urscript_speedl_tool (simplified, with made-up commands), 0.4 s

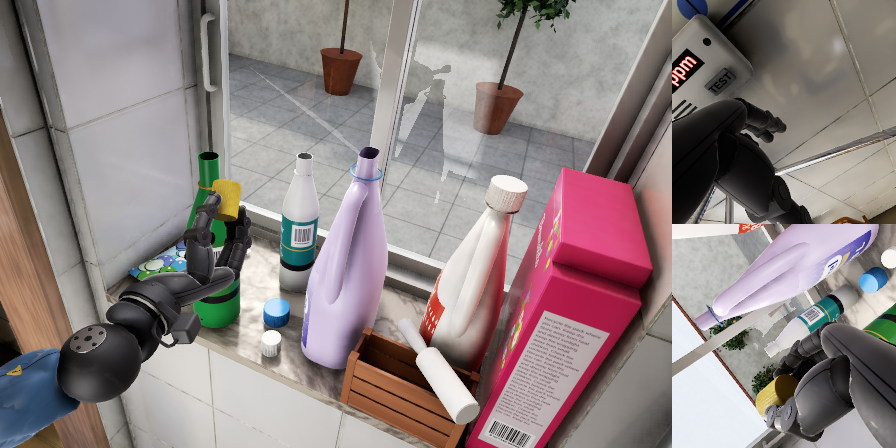R -107 320 475, 8 -62 78, 45 72 53, 28, tips 17 25 123, 25 68 125, 6 69 124, -14 42 56. L -753 153 879, 0 100 0, -40 0 -92, 96, tips 17 13 122, 29 -106 123, 6 -107 125, -18 -107 121. Camera 630, 6 56 82, 99 -11 0

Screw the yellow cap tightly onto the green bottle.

right: speedl(in_tool([0.013, -0.072, 0.112, 0.03, 1.20, 1.52]), a=5)
right: rq_move(220)
right: set_thumb([0.000, 0.000, 0.000])
right: set_index([0.000, 0.000, 0.000])
right: set_middle([0.000, 0.000, 0.000])
right: set_ring([0.000, 0.000, 0.000])
left: speedl(in_tool([-0.002, 0.000, 0.000, 0.00, 0.00, 0.00]), a=5)
left: rq_move(0)
left: set_thumb([0.000, 0.000, 0.000])
left: set_index([0.000, 0.000, 0.000])
left: set_middle([0.000, 0.000, 0.000])
left: set_ring([0.000, 0.000, 0.000])
